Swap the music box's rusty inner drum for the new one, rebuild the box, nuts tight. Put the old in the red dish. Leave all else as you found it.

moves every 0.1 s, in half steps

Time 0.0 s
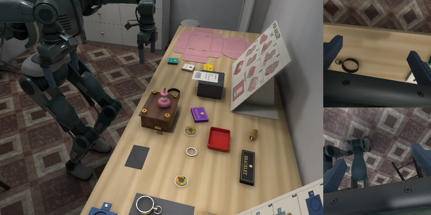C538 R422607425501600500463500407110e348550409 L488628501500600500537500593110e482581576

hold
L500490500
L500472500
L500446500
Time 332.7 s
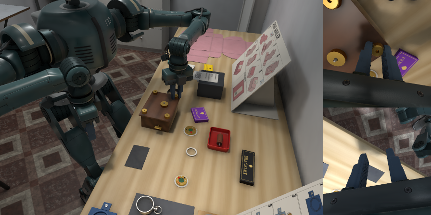C538 R450629379500600500449500586031e384583343 L518642444500600500597500525018e546587515

L498500501500616500500
L498500501500574500500
L498500501500530500500
hold
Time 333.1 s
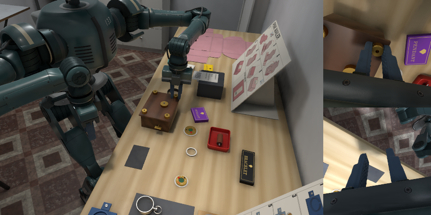C538 R450629379500600500449500586031e384583343 L518642444500600500598500480018e546586515

hold
L498500501501452502510
L498500501501404502509
L498500501500380500500
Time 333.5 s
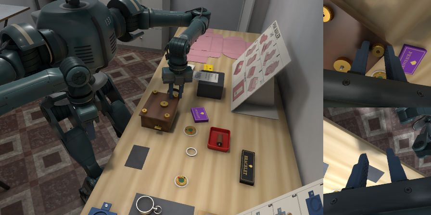C538 R450629379500600500449500586031e384583343 L518642444500600500597500523027e546587515

L501500502500378500500e499500503
Re500504500 L501500502500380500500
L502500499500380500500e501500502
L500502500500380500500
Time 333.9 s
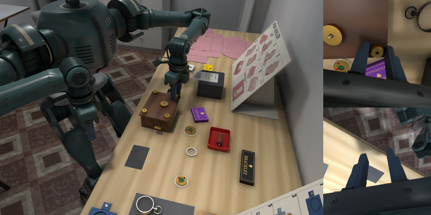C538 R450629379500600500449500586031e384584343 L518642444500600500545500589027e546588515

L499498498500380500500
L500500500501380502500
L500500500501380502500e499494498
L500500500500380500500
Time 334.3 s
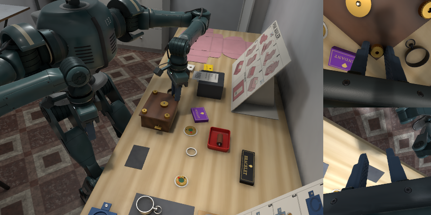C538 R450629379500600500449500586031e384583343 L518642444500600500462500593027e546588515

L500500500500380500500
L500500500500380500500
L500500500502380499500
L500500500502380499500
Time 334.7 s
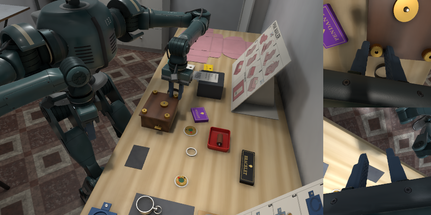C538 R450629379500600500449500586031e384583343 L518642444500600500405500532027e546588515

L500500500500378500500
L502500499500378500500e500496500
L500500500500380500500
L500500500500380500500
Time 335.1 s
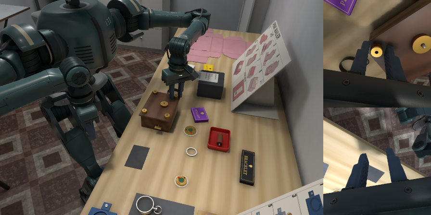C538 R450629379500600500449500586031e384584343 L518642444500600500414500448027e546588515

L500500500500380500500
L500500500500380500500
L500500500500388500473
L500500500500428500500
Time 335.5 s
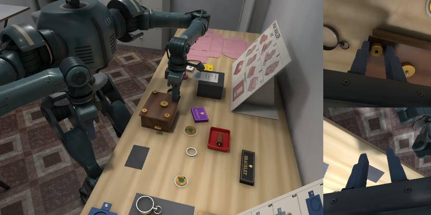C538 R450629379500600500449500586031e384584343 L518642444500600500471500404027e546589515

L500500500500472500500
hold
hold
hold
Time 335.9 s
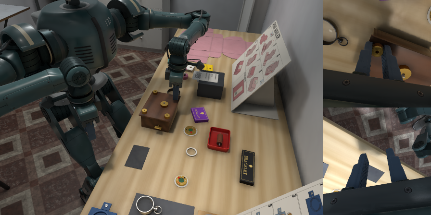C538 R450629379500600500449500586031e384584343 L518642444500600500484500401018e546589515

L499500498500538500500
L499500498500576500500e500494500
L499500498500594500500
L499500498500594500500
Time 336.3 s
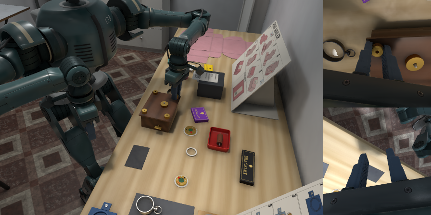C538 R450629379500600500449500586031e384582343 L518642444500600500438500422018e545589515

L498500501500594500500
L498500501500596500500
L498500501500596500500
L498500501500596500500
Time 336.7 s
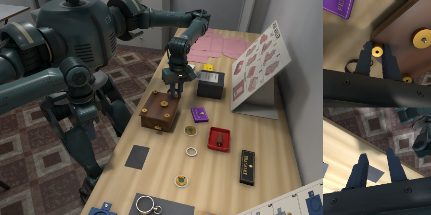C538 R450629379500600500449500586031e384583343 L518642444500600500402500478018e545589515

L497500499500596500500e503494501
L497500499500596500500
L497500499500594500500
L498500501498594501500
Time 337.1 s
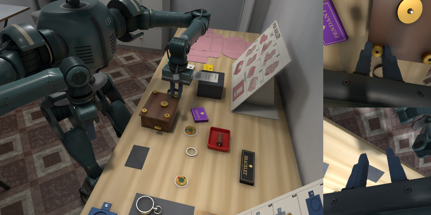C538 R450629379500600500449500586031e384583343 L518642444500600500410500544018e546588515

L498500501498596501500
L498500501500596500500e501494502
L497500499500596500500
L497500499500596500500
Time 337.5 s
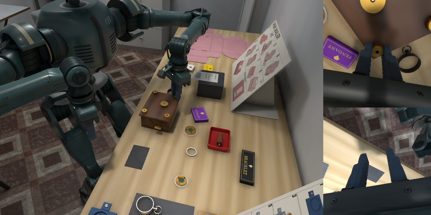C538 R450629379500600500449500586031e384583343 L518642444500600500458500591018e546588515

L498500501500594500500
L498500501500594500500
L498500501500596500500
L498500501500596500500e500494500
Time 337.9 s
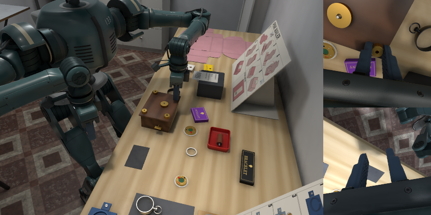C538 R450629379500600500449500586031e384583343 L518642444500600500523500597018e546588515

L500500500500500500500
hold
hold
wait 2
L500500500500502500500
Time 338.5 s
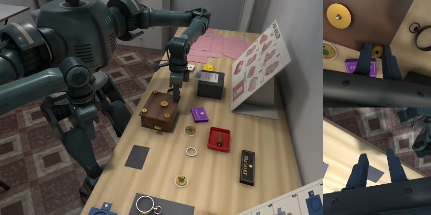C538 R450629379500600500449500586031e384583343 L518642444500600500516500599018e546587515

L500500500500528500500
L500500500501552502500
L500500500501542502500
L500500500500520500500
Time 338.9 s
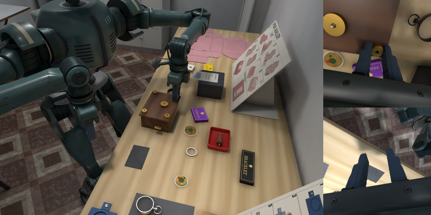C538 R450629379500600500449500586031e384583343 L518642444500600500538500593019e546588515

hold
hold
L500500500500502500510
hold
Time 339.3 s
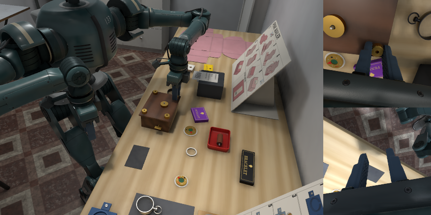C538 R450629379500600500449500586031e384583343 L518642444500600500540500592018e546588515

hold
L500500500500500500500
L500498500
L500486500
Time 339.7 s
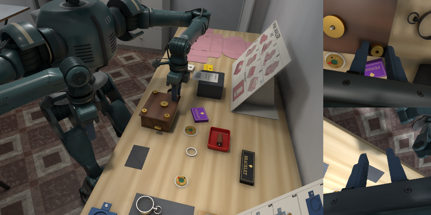C538 R450629379500600500449500586031e384583343 L518642444500600500540500592028e546587515

L501472502500498500538
L502458514500484500500
L505452530500468500500
L511464560500452500500
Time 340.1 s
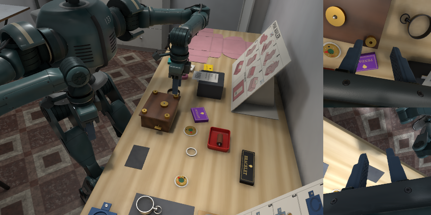C538 R450629379500600500449500586031e384583343 L519633448500600500526500597052e545584518

L517484587500442500500
L520496601500436500500
L521500605501436502500
L521500605501436502500
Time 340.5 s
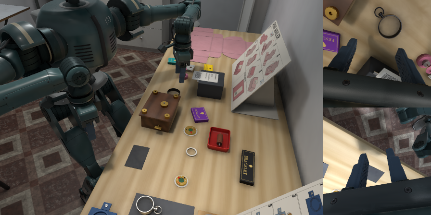C538 R450629379500600500449500586031e384583343 L524632469500600500480500598066e539583541

L521500605501436502500
L521500605502436499500
L521502605502438499500
L521502605502436499500e402500593
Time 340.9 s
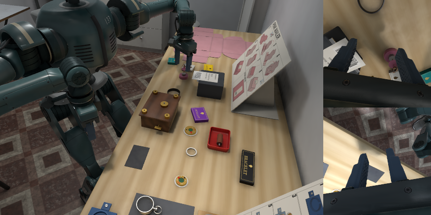C538 R450629379500600500449500586031e384583343 L528632491500600500439500579066e522583564

L520504603500436500500e398504581
L520506594501436502500e404504562
L518510581501438502500e418498545
L511518553502446499500e448500527
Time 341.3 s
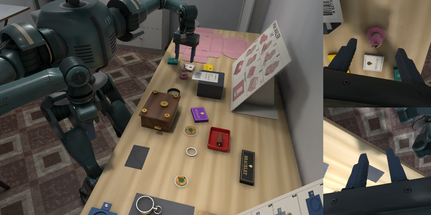C538 R450629379500600500449500586031e384583343 L532634510499600499410500543066e502583578

L506522525502458499500
L502516508500478500500
hold
hold
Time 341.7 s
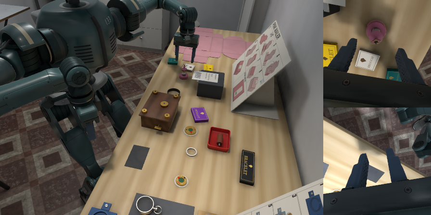C538 R450629379500600500449500586031e384583343 L533637512500600500405500530066e498583579

hold
hold
L500514500
L500530500
L502554499
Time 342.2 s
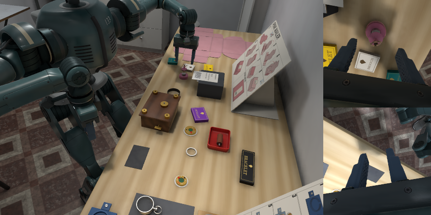C538 R450629379500600500449500586031e384583343 L533640512500600500405500531066e498583579

L501570497
L502576499
L502570499500498500500
L502554499
